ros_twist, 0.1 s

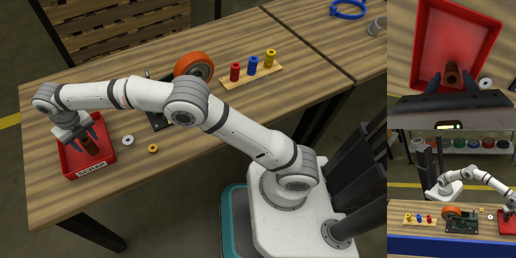R 733 -97 64, 0 -1 -100, -65 -76 1, 52. Base. Camera 320 321 741, 6 -57 -82, -100 -3 -6

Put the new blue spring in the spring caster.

twist: {linear: {x: 0.002, y: -0.005, z: 0.073}, angular: {x: 0.00, y: 0.00, z: 0.00}}
gripper: {position: 0.052}
cmd_vel: {linear: {x: 0.000, y: 0.000}, angular: {z: 0.00}}
